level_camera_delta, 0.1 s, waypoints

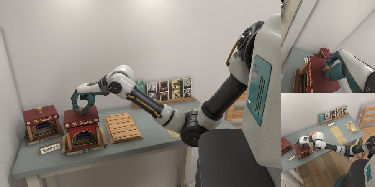R -240 364 742, -39 92 8, -90 -39 19, 11, tips 15 34 124, 24 59 125, 6 61 125, -10 42 56, -22 42 51. Base. Camera 526, -1 38 93, 100 2 0

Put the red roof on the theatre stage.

R500502500500500500489t502515495i499493498m500495498r500500500l500500500 B500500500
